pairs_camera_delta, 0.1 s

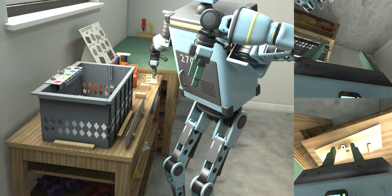R 53 -167 2325, -3 93 36, -21 35 -91, 47. L 163 -71 1106, -26 90 35, -3 35 -93, 110. Base. Camera 703, 5 -93 -36

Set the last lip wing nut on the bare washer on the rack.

R: position x=-1 y=+0 z=+0 grip=-27 | L: position x=+0 y=+0 z=+0 | base forward=+0 left=+0 turn_left=+0.0
